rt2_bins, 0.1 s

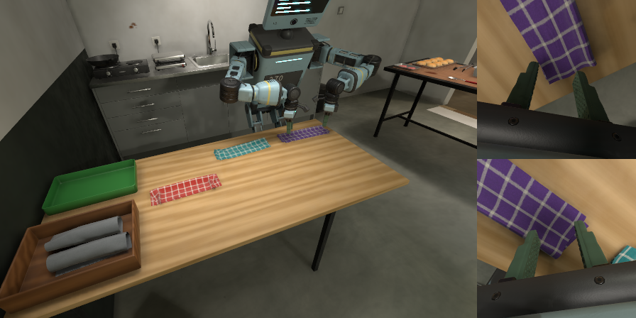R 414 -117 65, 3 4 -100, 73 -68 0, 43. L 423 107 64, -5 -4 -100, -74 67 1, 43. Base. Camera 1360 -748 681, -76 26 -59, 35 94 -4

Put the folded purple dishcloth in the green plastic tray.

0 129 129 126 128 129 141 154 129 127 127 129 129 141 155 128 128 128
